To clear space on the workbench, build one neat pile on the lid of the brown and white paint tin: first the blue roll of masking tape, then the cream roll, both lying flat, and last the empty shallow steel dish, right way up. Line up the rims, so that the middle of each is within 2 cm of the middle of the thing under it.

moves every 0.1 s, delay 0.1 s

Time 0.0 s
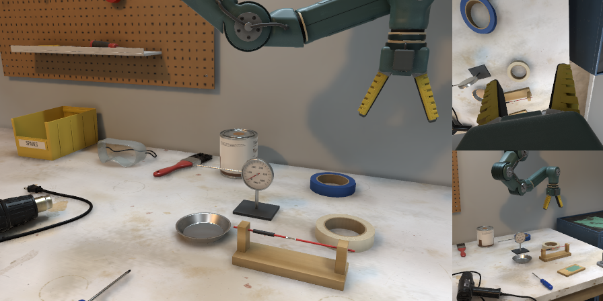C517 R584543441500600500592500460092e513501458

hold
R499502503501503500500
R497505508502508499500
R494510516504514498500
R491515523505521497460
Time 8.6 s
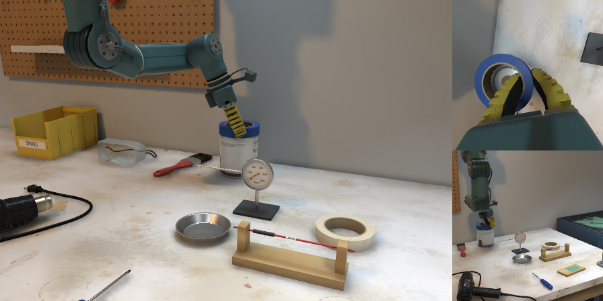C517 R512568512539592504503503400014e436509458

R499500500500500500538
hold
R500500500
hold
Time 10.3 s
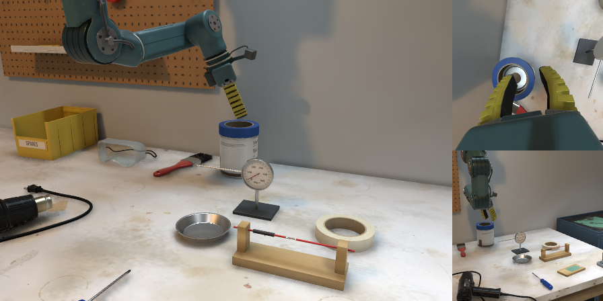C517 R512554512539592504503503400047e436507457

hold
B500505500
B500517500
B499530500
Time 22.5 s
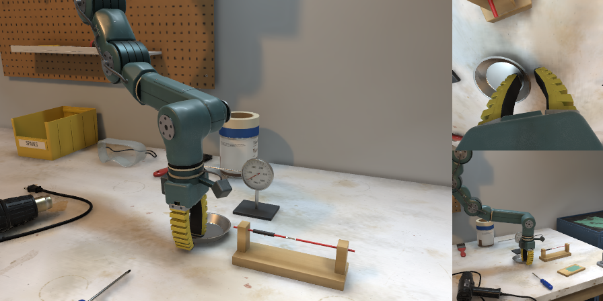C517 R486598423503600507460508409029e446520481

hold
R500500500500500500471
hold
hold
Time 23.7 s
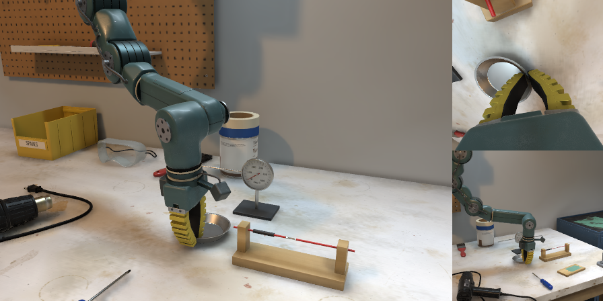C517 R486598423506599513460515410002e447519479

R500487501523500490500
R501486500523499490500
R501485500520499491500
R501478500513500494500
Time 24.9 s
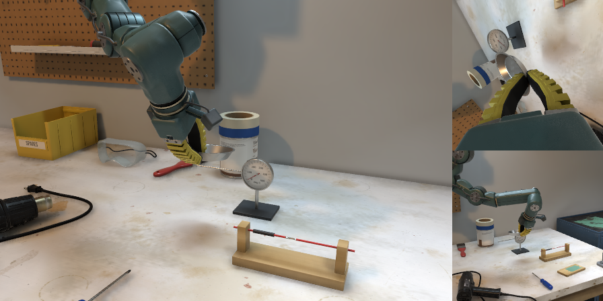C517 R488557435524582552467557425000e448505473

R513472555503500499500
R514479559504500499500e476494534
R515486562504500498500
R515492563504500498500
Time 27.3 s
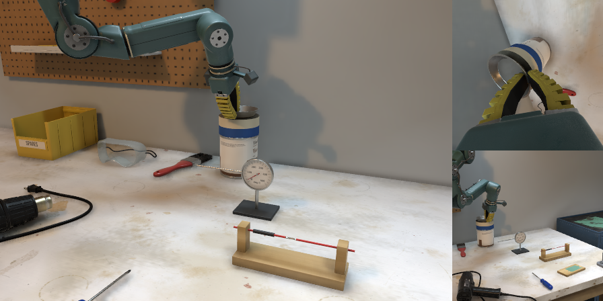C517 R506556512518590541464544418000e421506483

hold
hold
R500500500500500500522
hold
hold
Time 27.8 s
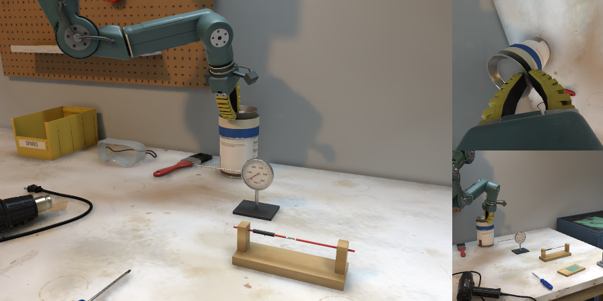C517 R506556512518590540464544418013e421506483

hold
hold
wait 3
R498493497
R496484493
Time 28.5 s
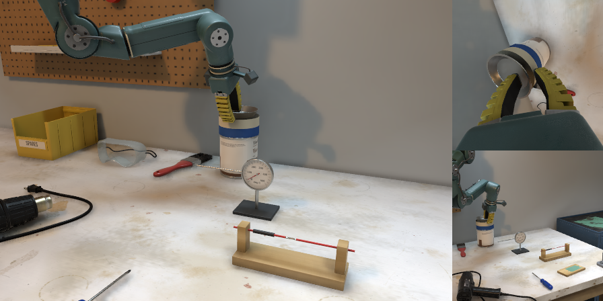C517 R506556512518590540464544418029e421506483

R495473487
R494464484500500501540
R493461483500500501540
R492463483500500500540
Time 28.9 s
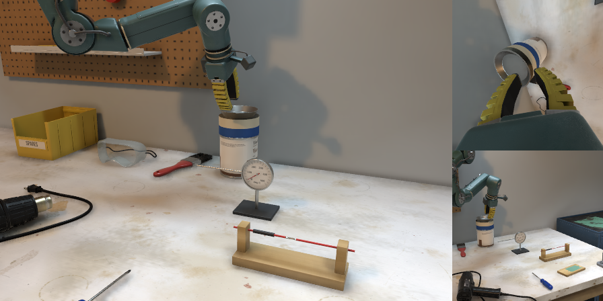C517 R504545507518590540464544418030e419504484

R494471487499500500540
R496481491499500501540
R499490496
R500497499
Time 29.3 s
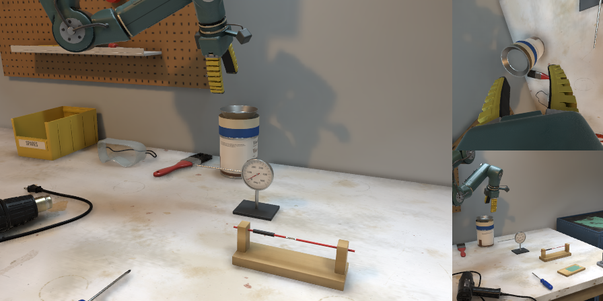C517 R501532502518590540464543418079e419503486

hold
hold
hold
hold
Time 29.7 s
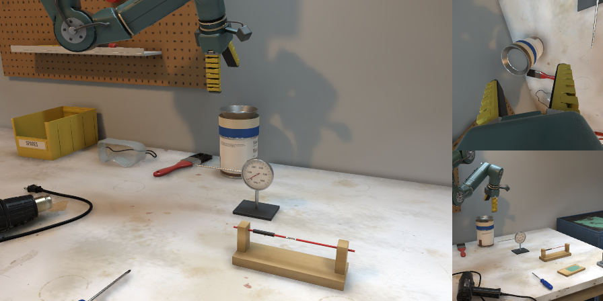C517 R501531501518590540464543418092e420503487

hold
hold
hold
hold
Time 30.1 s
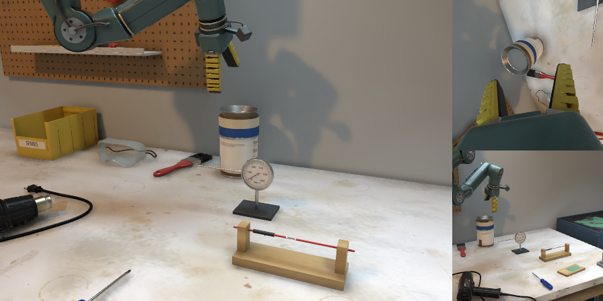C517 R501531501517590540464543418092e420503487

hold
hold
hold
hold
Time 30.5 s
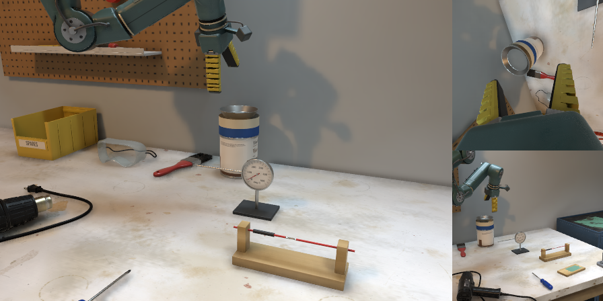C517 R501531501517590540464543418092e420503487

done
